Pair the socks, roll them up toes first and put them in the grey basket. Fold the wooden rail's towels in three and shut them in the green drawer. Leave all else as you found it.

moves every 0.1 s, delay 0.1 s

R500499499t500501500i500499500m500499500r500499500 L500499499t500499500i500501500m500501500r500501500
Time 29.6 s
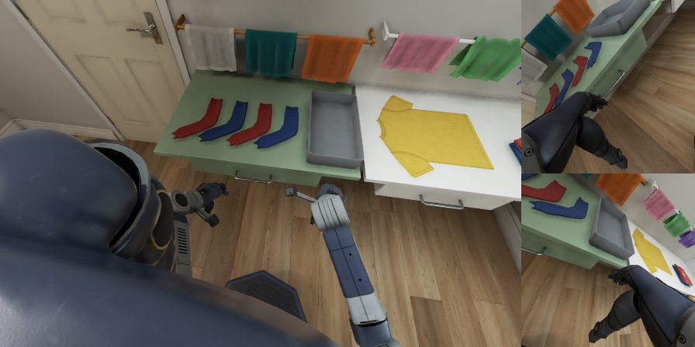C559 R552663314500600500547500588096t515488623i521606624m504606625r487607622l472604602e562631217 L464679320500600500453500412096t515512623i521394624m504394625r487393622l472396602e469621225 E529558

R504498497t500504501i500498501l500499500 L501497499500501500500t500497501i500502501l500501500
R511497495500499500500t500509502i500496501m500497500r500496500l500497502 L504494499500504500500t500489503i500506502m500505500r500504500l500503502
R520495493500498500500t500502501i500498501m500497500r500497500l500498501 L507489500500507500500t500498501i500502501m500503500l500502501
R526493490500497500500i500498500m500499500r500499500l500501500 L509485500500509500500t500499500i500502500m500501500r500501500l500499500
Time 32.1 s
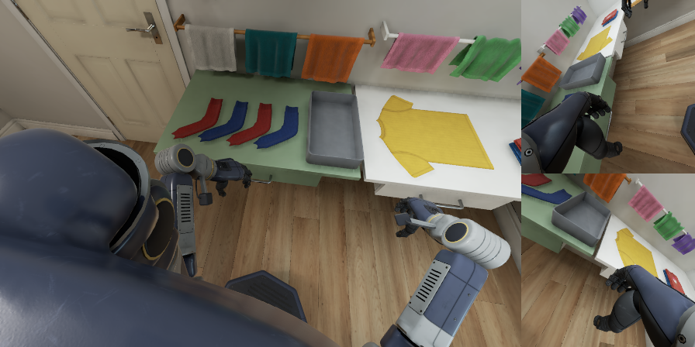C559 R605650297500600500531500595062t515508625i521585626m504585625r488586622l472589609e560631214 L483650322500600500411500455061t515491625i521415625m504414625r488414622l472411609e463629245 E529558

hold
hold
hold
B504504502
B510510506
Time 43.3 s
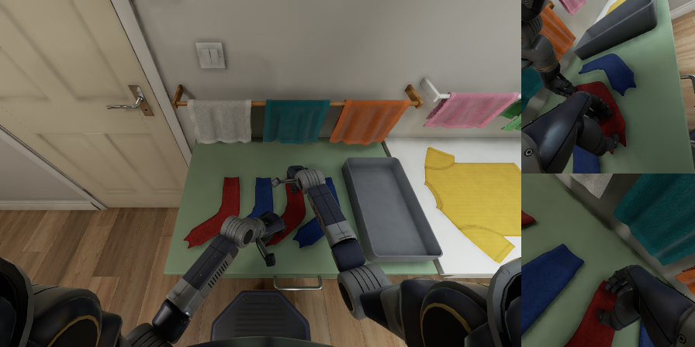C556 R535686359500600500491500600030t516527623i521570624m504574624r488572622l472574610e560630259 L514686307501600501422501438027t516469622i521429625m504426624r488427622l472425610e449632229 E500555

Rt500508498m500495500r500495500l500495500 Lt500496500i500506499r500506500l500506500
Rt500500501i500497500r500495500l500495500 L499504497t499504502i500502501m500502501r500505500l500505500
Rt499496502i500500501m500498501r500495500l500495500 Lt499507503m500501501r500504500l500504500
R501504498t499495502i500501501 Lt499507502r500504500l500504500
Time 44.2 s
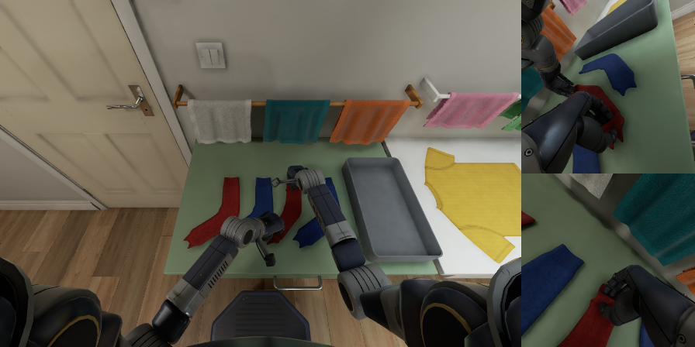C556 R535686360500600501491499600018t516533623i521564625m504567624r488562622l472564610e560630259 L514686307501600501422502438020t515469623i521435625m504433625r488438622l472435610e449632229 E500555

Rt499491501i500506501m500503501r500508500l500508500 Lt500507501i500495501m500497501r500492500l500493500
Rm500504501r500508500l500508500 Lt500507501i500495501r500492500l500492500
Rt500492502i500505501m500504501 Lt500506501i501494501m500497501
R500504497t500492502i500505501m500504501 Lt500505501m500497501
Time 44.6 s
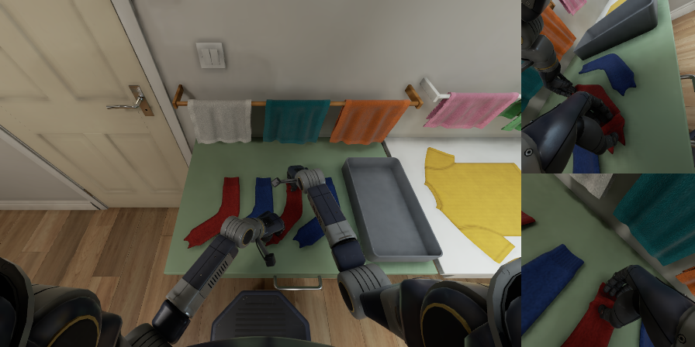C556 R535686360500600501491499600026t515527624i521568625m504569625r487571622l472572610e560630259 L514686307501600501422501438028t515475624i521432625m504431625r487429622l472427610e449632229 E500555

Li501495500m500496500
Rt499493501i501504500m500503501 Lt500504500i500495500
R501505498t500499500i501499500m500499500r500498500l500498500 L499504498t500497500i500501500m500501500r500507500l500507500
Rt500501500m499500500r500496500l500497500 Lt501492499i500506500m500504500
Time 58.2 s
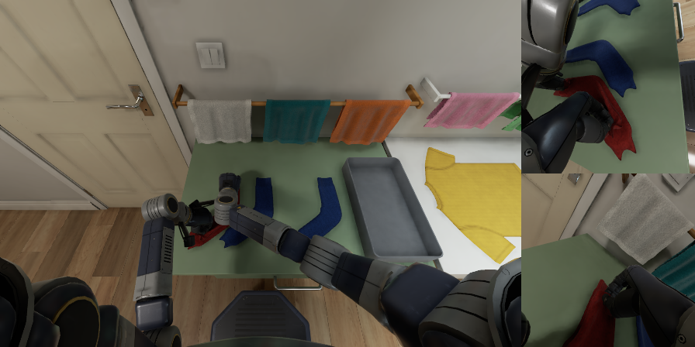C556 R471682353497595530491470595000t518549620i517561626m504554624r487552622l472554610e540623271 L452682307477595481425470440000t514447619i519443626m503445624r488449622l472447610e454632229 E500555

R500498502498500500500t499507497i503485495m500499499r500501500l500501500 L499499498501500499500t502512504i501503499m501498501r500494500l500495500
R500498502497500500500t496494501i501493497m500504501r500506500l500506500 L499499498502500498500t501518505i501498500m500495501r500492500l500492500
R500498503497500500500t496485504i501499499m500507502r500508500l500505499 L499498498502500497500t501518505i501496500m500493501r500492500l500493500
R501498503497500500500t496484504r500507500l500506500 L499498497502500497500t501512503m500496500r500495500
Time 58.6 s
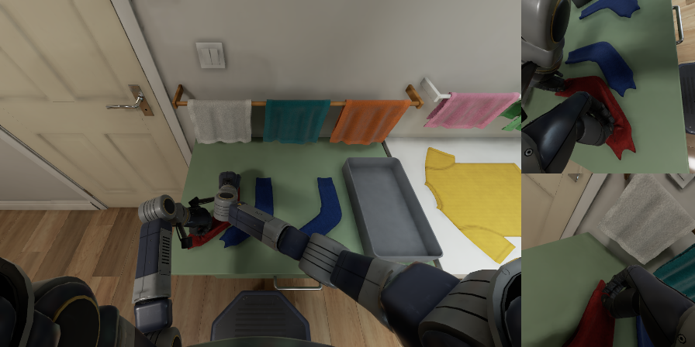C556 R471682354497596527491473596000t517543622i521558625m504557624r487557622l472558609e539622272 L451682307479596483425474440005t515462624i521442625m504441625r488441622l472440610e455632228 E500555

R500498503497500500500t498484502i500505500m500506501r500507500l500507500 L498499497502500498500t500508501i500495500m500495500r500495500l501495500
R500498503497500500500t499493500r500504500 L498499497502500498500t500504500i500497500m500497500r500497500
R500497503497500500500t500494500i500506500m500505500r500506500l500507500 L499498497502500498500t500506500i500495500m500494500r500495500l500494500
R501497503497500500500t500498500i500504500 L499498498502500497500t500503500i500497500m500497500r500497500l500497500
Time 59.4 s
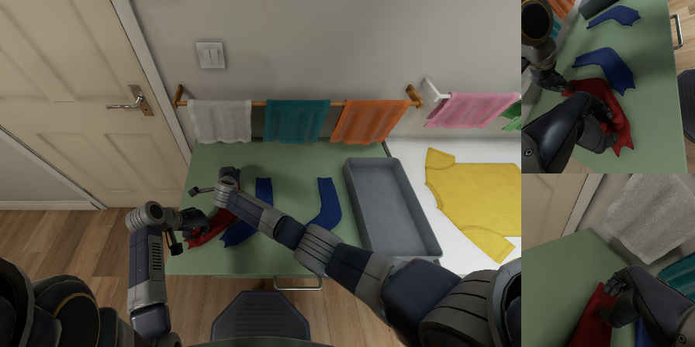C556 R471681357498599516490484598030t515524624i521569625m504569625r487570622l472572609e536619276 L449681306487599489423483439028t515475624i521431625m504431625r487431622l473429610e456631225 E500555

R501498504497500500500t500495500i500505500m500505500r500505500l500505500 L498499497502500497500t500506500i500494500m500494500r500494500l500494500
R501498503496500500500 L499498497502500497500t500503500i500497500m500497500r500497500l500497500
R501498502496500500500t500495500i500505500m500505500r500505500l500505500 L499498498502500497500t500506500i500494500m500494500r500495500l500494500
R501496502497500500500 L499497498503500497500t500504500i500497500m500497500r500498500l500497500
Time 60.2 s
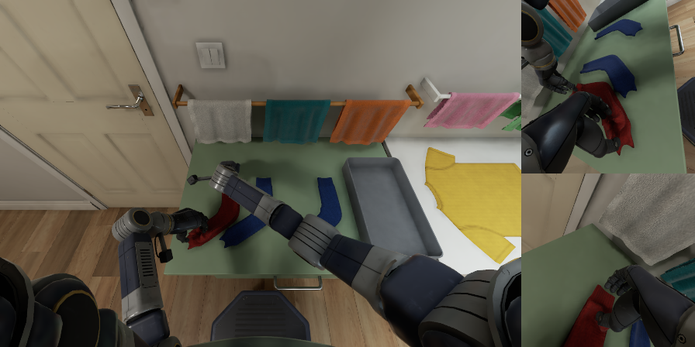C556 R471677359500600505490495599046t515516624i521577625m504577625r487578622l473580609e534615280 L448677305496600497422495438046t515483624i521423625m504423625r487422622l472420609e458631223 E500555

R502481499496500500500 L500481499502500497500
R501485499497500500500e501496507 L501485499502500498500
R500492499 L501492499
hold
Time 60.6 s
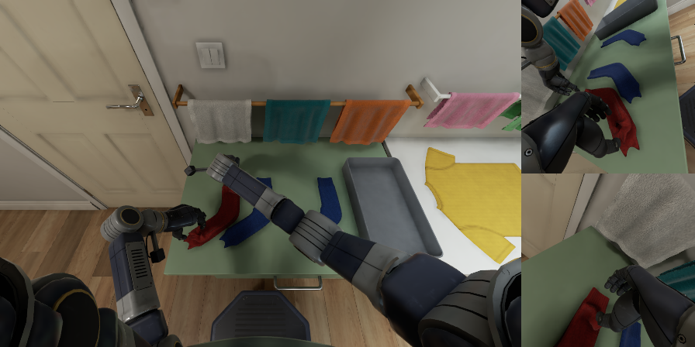C556 R471670359500600500490500600047t514516624i521577625m504578625r487578622l473580609e534614282 L448670305500600500422500438046t515484624i521423625m504423625r487422622l472420609e458631224 E500555

R501499499
hold
Ri500501500m500501500r500501500 L501499499
R501501495500501500500
R501503491500503500500t500498500i500502500m500502500r500502500l500502500
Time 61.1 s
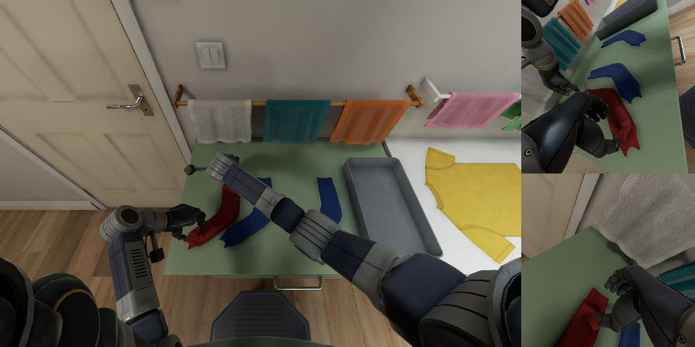C556 R471670359500600500491500600047t515516624i521578625m504578625r487578622l473580609e535614282 L448670305500600500422500438046t515484624i521423625m504423625r487422622l472420609e458631224 E500555

R501506487500504500500
R501509485500504500500i500502500m500502500r500502500
R501511488500505500500
R501513493500505500500
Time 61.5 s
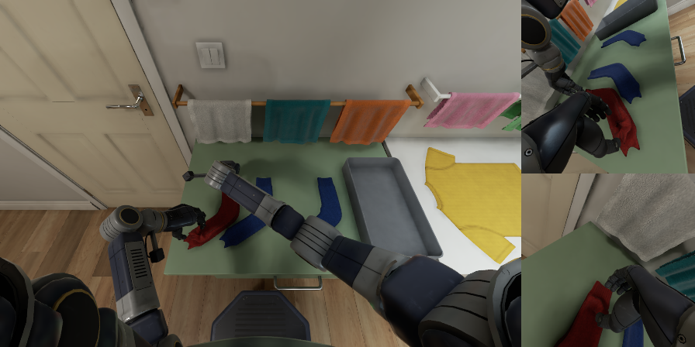C556 R471674353500600500498500600051t514514624i521580625m504580625r487580622l473582609e535616279 L448670305500600500422500438046t515484624i521423625m504423625r487422622l472420609e458631224 E500555

R501515496500504500500
R500515497500504500500
R501513498
R501509499501502500500
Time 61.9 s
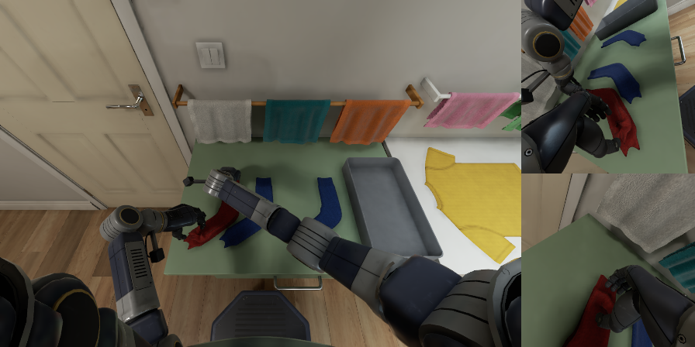C556 R471680352500600500503500600051t514514624i521580625m504580625r487581622l473582609e533616278 L448670305500600500422500438046t515484624i521423625m504423625r487422622l472420609e458631224 E500555

R501504499
hold
R501500499
hold
hold
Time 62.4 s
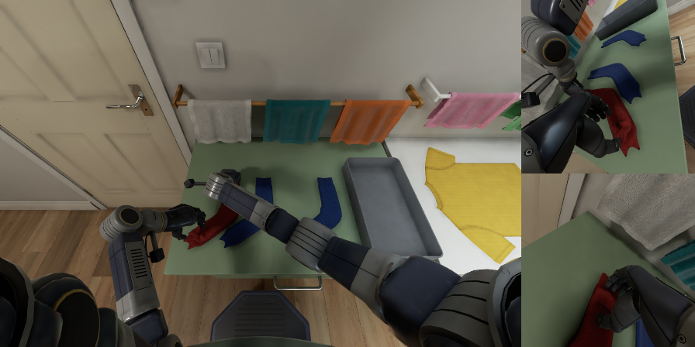C556 R471682352500600500504500600051t514514624i521580625m504580625r487581622l473582609e532616278 L448670305500600500422500438046t515484624i521423625m504423625r487422622l472420609e458631224 E500555

Rt501505500i500496500m500496500r500496500l500497500
Ri500495500m500495500r500495500l500496500
Rt500505500i500495500m500495500r500495500l500496500
Rt500504500i500495500m500495500r500495500l500496500
Rt500507500m500498500r500497500l500497500
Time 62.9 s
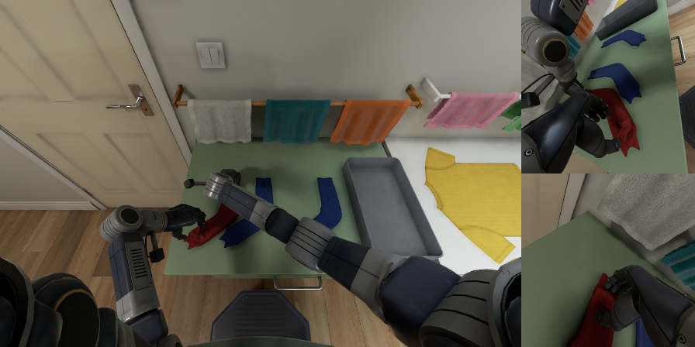C556 R471682352500600500504500600041t515519624i521575625m504575625r487576622l473578609e532616278 L448670305500600500422500438046t515484624i521423625m504423625r487422622l472420609e458631224 E500555

Rt500501500i500498500m500498500
Rt500506499i500496500m500497500r500494500l500494500
Rt500498500i500500501m500499500r500499500l500499500
Rt500502500i500497500m500496500r500497500l500498500
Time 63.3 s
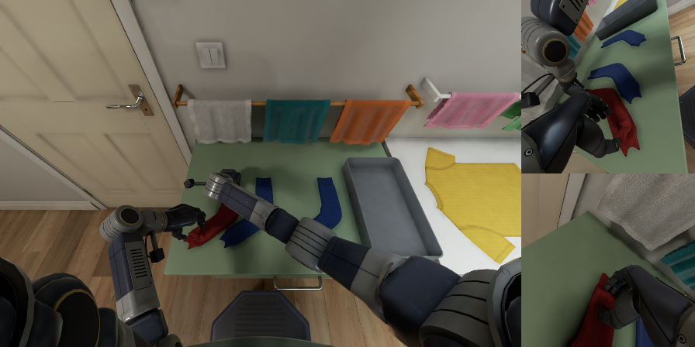C556 R471682352500600500504500600034t515523624i521572625m504572625r487572622l473574609e532616278 L448670305500600500422500438046t515484624i521423625m504423625r487422622l472420609e458631224 E500555

Rt500502501i500495500m500495500r500495500l500496500
Ri500494500
Rt500504500i500496500m500496500l500495500
Rm500499500r500495500l500493500
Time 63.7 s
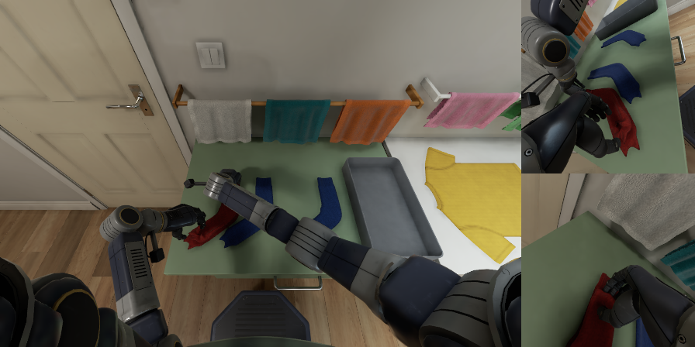C556 R471682352500600500504500600027t515525625i521567626m504567625r487566622l472570609e532616278 L448670305500600500422500438046t515484624i521423625m504423625r487422622l472420609e458631224 E500555

Rt501510497i500495498m500497499r500495500
Rt500503499i500497499m500499499r500497500
Rt501512497i500493498m500496499r500498500l500498500
Rt499499502i500499501m500497501r500498500l500498500
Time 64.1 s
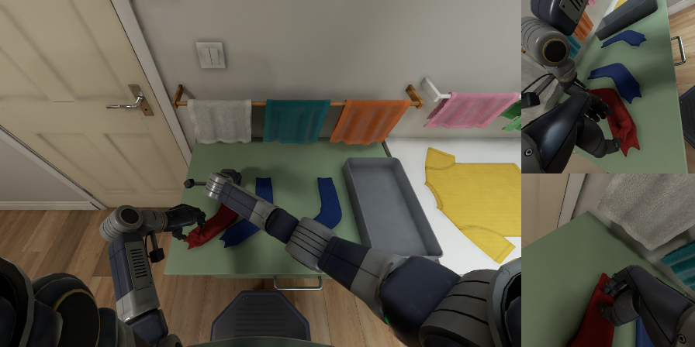C556 R471682352500600500504500600016t516532623i521562624m504564624r487561622l472563609e532616278 L448670305500600500422500438046t515484624i521423625m504423625r487422622l472420609e458631224 E500555

Rt499499502i500499501m500497501
Rt499498502i500499501m500497501
Rt501508498i500496499m500498499r500497500l500497500
Rt502521493i499490497m500494498r500496500l500496500
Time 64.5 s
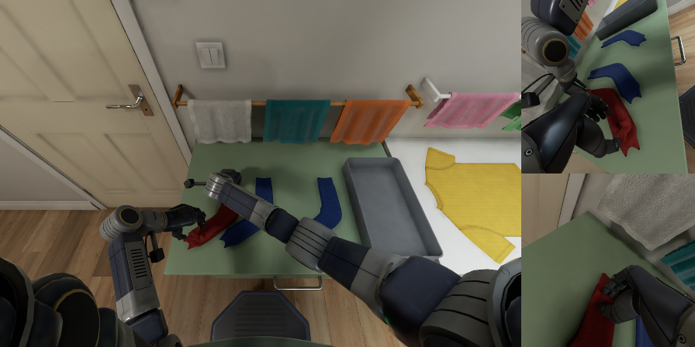C556 R471682352500600500504500600011t515533624i521559625m504560625r487559622l472561609e532616278 L448670305500600500422500438046t515484624i521423625m504423625r487422622l472420609e458631224 E500555

Rt500502500i499500500m500499500r500496500
Rt499500500i500500501m500499500
Rt500505498i500496499m500498499r500498500l500498500
Rt501509497i500494498m500497499
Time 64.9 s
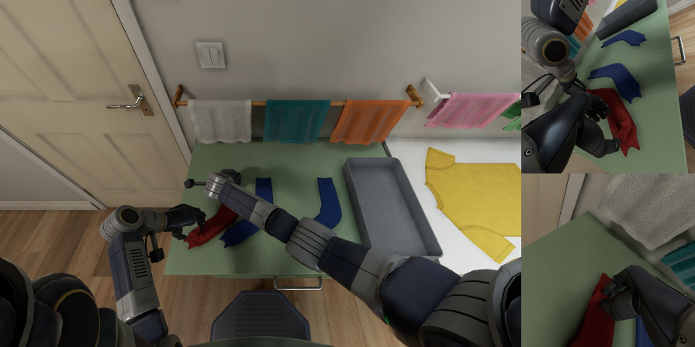C556 R471682352500600500504500600002t515540623i521557625m504558625r487555622l472557609e532616278 L448670305500600500422500438046t515484624i521423625m504423625r487422622l472420609e458631224 E500555

Rt502519492i500489496m500494498
Rt504528485i499484493m500492497r500499500
Rt504528485i499483493m500492497r500499500l500499500
Rt504528485i499482492r500498500
Ri499481492m501493497l500498500
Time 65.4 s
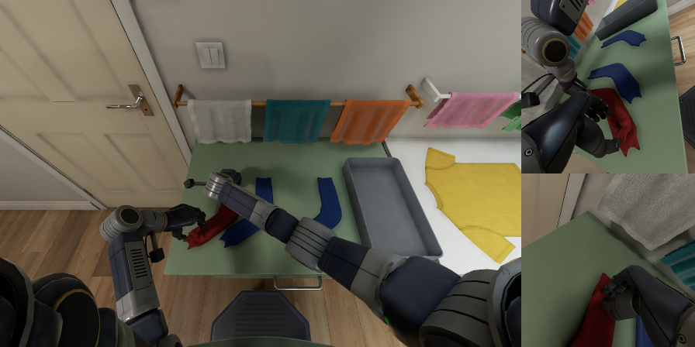C556 R471682352500600500504500600000t515543622i521557625m504555624r487553622l472556609e532616278 L448670305500600500422500438046t515484624i521423625m504423625r487422622l472420609e458631224 E500555

Rt504528485m501493497
Rm501492497r500499500
Rl501499500
Ri497480491r500499500
R501498499501500500500t504528485m501491496r500499500l500499500
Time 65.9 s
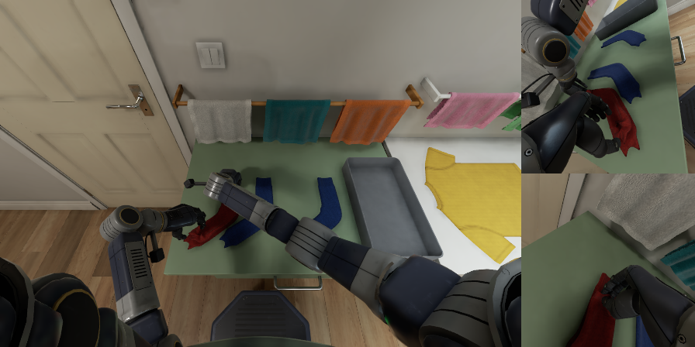C556 R471682352500600500504500600000t516545622i523557625m504555625r487551622l472553610e532616278 L448670305500600500422500438046t515484624i521423625m504423625r487422622l472420609e458631224 E500555

R501496499503500500500
R501494499506499500500i491485494r500499500l500499500
R501492498508499500500m500489495
R501492498510498500500
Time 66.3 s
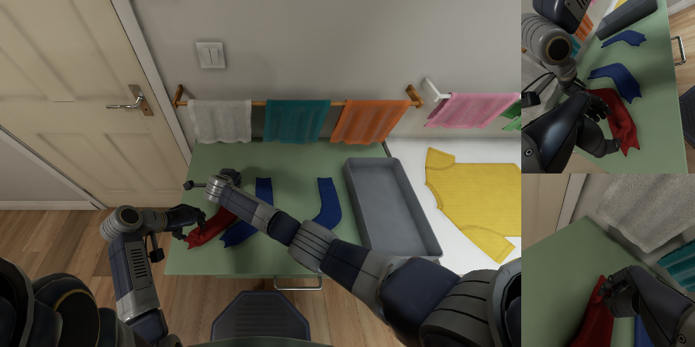C556 R471680353500600508503492600000t516548621i528554625m504556625r487550622l472552610e534618277 L448670305500600500422500438046t515484624i521423625m504423625r487422622l472420609e458631224 E500555

R501492500511498500500i492484492r500499500l500499500
R501494500512499500500t504525485i492483492
R501495500512499500500
R501496501512498500500
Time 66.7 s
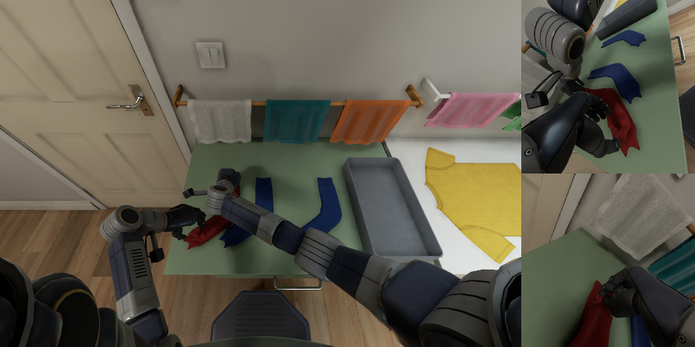C556 R471677353500597524501476597000t514549621i526554625m503556625r487549622l472551610e537620274 L448670305500600500422500438046t515484624i521423625m504423625r487422622l472420609e458631224 E500555

R501498502512498500500
R501500502512498500500
R501501502512498500500
R501501503512498500500
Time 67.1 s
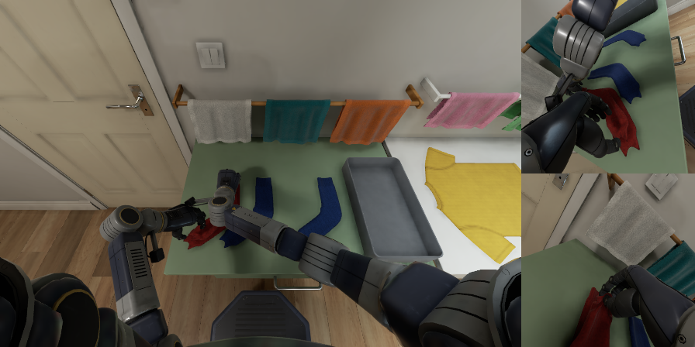C556 R471677355499591541498459591000t515549621i526554625m503556625r487549622l472551610e539622272 L448670305500600500422500438046t515484624i521423625m504423625r487422622l472420609e458631224 E500555

R501501504511499500500
R501501504510499500500
R501501503508499500500
R501501502505499501500
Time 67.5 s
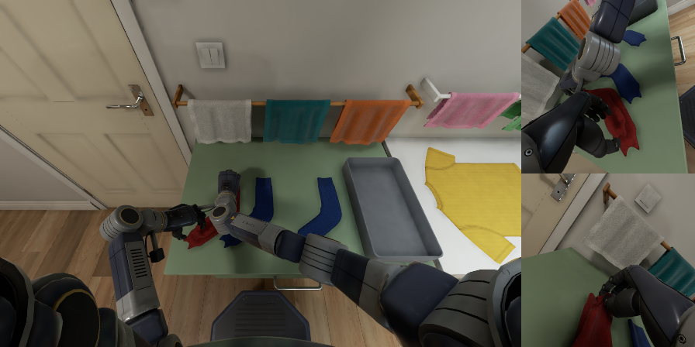C556 R471677358498583556496444583000t515549621i526554625m503556625r487549622l472551610e538621273 L448670305500600500422500438046t515484624i521423625m504423625r487422622l472420609e458631224 E500555

hold
hold
hold
R501500500498500500500 L500499495
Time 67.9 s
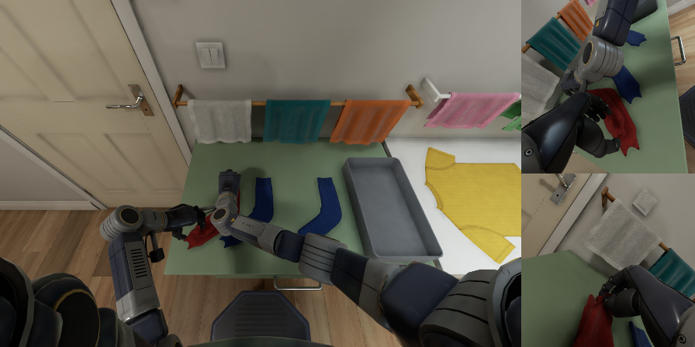C556 R471677359497582557496443582000t515549621i526554625m503556625r487549622l472551610e538621273 L448670305500600500422500438046t515484624i521423625m504423625r487422622l472420609e458631224 E500555

R502501502496500499500 L499498491
R502501504495501499500 L498496486
R501501505493501500500 L497496483
R501501505493500500500 L496496481
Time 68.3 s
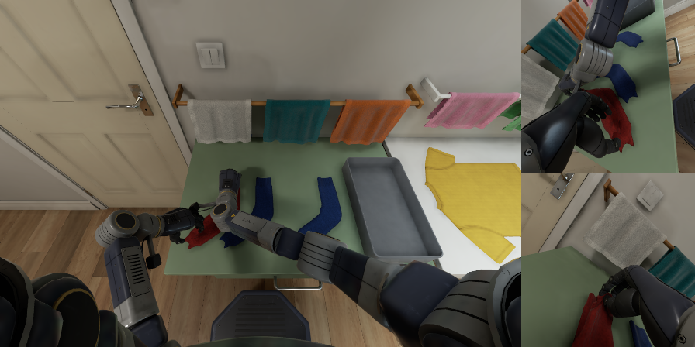C556 R471678360498586552496448585000t515549621i526554625m503556625r487549622l472551610e538621273 L447669301500600500422500438046t515484624i521423625m504423625r487422622l472420609e459630222 E500555

R501502505493500500500 L496496482
R501502504494500500500 L497496485
R500500502496500500500 L499497489
R501500501498500500500
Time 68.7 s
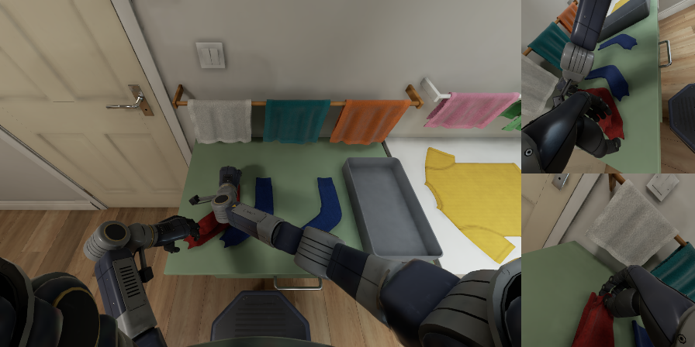C556 R471680362498590543496457590000t515549621i526554625m503556625r487549622l472551610e537619275 L446667294500600500422500438046t515484624i521423625m504423625r487422622l472420609e462629217 E500555

hold
hold
R501499499
hold
R501500499498500500500
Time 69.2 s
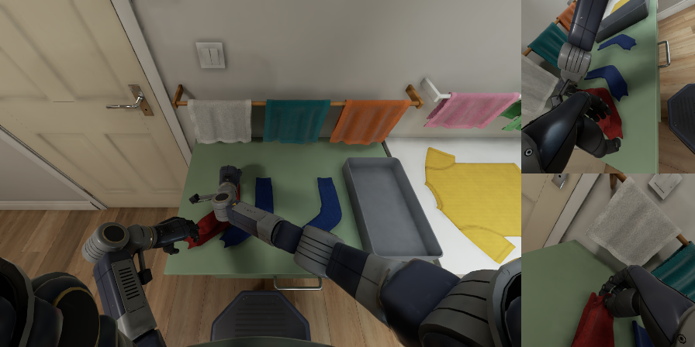C556 R471680362498591542496458591000t515549621i526554625m503556625r487549622l472551610e536619276 L446667293500600500422500438046t515484624i521423625m504423625r487422622l472420609e462629217 E500555

R501501499497500500500
R501501499495500500500
R501502498493500500500
R501502499493500500500
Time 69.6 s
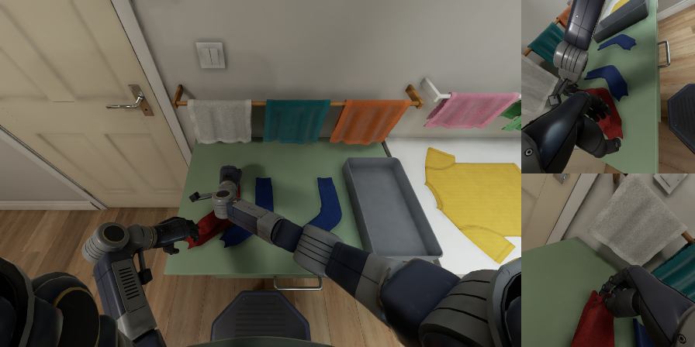C556 R471681361499594535496465594000t515549621i526554625m503556625r487549622l472551610e536619276 L446667293500600500422500438046t515484624i521423625m504423625r487422622l472420609e462629217 E500555

R501503499493500500500
R500503498493499499500
R500502498493499500500
R500502499494500500500
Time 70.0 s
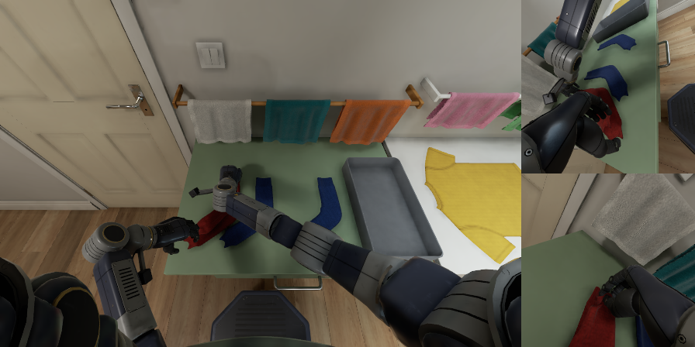C556 R471682361499597526495474596000t515549621i526554625m503556625r487549622l472551610e535618277 L446667293500600500422500438046t515484624i521423625m504423625r487422622l472420609e462629217 E500555

R501501499496500500500
R501500499498500500500
hold
hold
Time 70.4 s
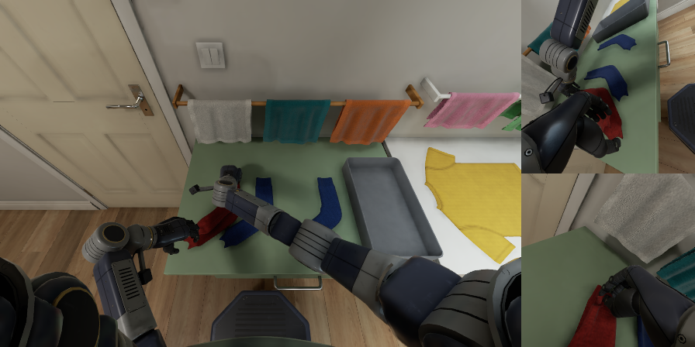C556 R471683361499598521495479598000t515549621i526554625m503556625r487549622l472551610e534617278 L446667293500600500422500438046t515484624i521423625m504423625r487422622l472420609e462629217 E500555

hold
R501499499499500500500t504522487i494484492m502490495
R501500500498500500500t503509496i494491496m502495497r500504500l500504500
R500500502497500500500t501493502i495500499m501500499r500508500l500508500
R500500502496500500500t500486503i495503500m501502500r500510500
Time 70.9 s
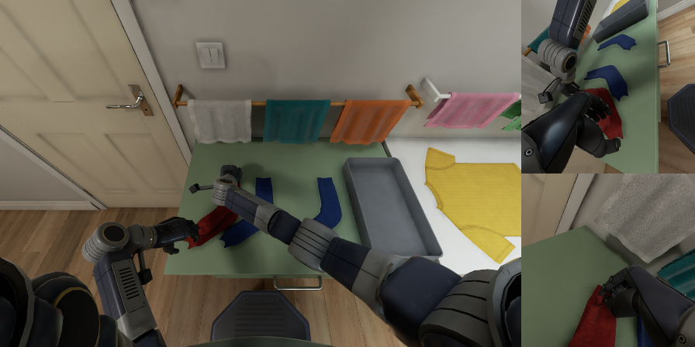C556 R471683361499598519495481598000t514549621i525555625m503557626r487551622l472553609e534616278 L446667293500600500422500438046t515484624i521423625m504423625r487422622l472420609e462629217 E500555

R500499502496500500500t502481504i498506500m501503499r500508500l500507500
R501499503496500500500t502485503i498505500l500505500
R501499503496500500500t501491501i499506500m500505500r500505500l500507500
R501499503495500500500t500497500
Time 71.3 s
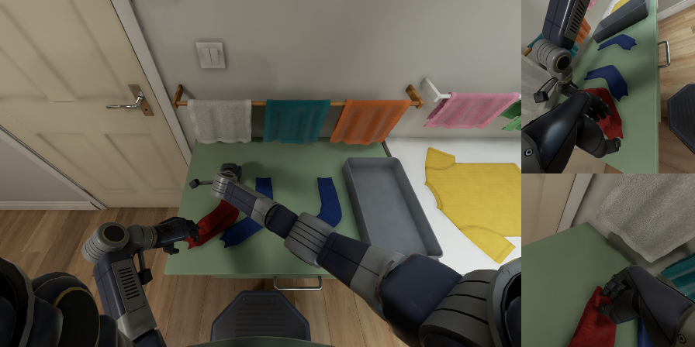C556 R471683362500599512495488599015t515530625i521561625m504561625r487561622l472562609e531614280 L446667293500600500422500438046t515484624i521423625m504423625r487422622l472420609e462629217 E500555

R500499502495500500500t500498499i500505500m500505500r500506500l500506500
R500498503496500500500r500504500
R501499503497500500500t500496500i500505500m500505500r500505500l500505500
R501498503497500500500m500504500
